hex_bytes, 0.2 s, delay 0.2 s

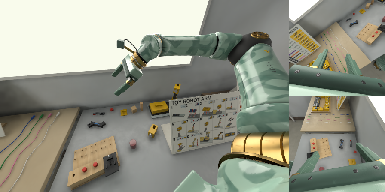R -122 215 362, -74 67 -8, -29 -20 94, 110. L -564 158 -12, 0 72 70, 77 44 -46, 54. Base. Head -34 39. Camera 579, 0 62 78, 100 0 0

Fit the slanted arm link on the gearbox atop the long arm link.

7467F3A377C0768907000800800800800800800834800800800800800
